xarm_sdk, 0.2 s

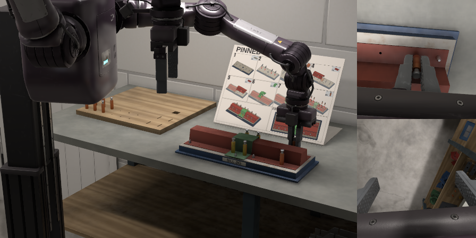R 349 -274 401, 0 0 -100, 0 100 0, 110. L 636 248 61, 0 0 -100, 92 -39 0, 11. Base. Camera 593 -1474 746, -17 93 -33, 98 18 -1
right.set_servo_cartesian([348.9, -273.5, 401.1, 179.9, -0.1, 180.0])
right.set_gripper_position(850)
left.set_servo_cartesian([636.0, 247.9, 61.5, 179.8, 0.2, 66.8])
left.set_gripper_position(84)
base.move(0.0, 0.0, 0.0)

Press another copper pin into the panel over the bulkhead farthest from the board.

right.set_servo_cartesian([349.0, -273.5, 400.9, 179.9, -0.1, 180.0])
left.set_servo_cartesian([634.7, 248.0, 50.1, 179.9, 0.2, 66.7])
left.set_gripper_position(0)
base.move(0.0, -0.1, 0.0)
